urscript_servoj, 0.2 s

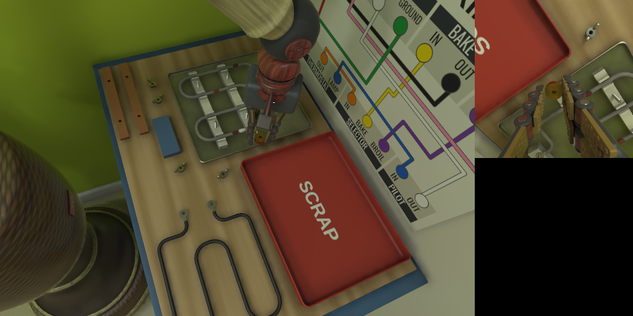R joints 2 23 30 81 0 45 -63, 656 -15 103, 1 0 -100, -88 48 -1, 22. Torso joints 261. Camera 473 -305 651, 19 41 -89, 95 -30 7
servoj([0.0289, 0.3995, 0.5198, 1.4177, 0.0085, 0.7887, -1.1029])
rq_move(212)
set_torso([0.261])

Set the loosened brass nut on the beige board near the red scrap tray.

servoj([0.0913, 0.3324, 0.5533, 1.4990, 0.0002, 0.7444, -0.7242])
rq_move(223)
